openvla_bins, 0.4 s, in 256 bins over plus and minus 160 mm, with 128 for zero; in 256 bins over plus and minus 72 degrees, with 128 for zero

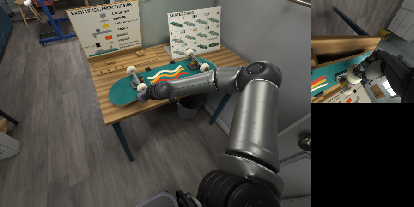R -60 -57 720, -16 -44 88, -75 63 18, 4, tips 12 25 104, 14 46 105, 6 37 53, -8 35 47. Base. Head -25 52. Camera 637, 0 -62 -79

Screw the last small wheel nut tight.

129 127 128 99 86 161 1 128 128 128 128 129 128 128 128 128 128 129 127 128 128 128 128 128
